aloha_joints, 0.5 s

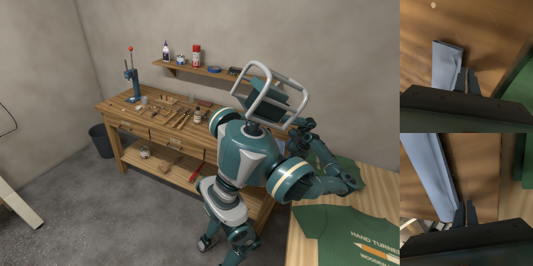R joints 70 16 -76 83 87 -88 27, 443 18 26, -20 25 -95, 58 -75 -32, 6. L joints 82 2 -90 36 -100 101 72, 575 122 26, -20 25 -95, 59 -75 -32, 6. Torso joints 404. Base. Camera -484 -427 836, 42 69 -59, 87 -49 5
[1.438, 0.038, -1.571, 0.625, -1.740, 1.767, 1.254, 0.06, 1.224, 0.271, -1.326, 1.448, 1.512, -1.533, 0.470, 0.05, 0.404, 0.000, 0.000, 0.000]

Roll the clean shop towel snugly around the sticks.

[1.525, 0.289, -1.454, 1.058, -1.675, 1.737, 1.429, 0.45, 1.397, 0.250, -1.334, 1.616, 1.493, -1.718, 0.683, 0.46, 0.406, 0.000, 0.000, 0.000]
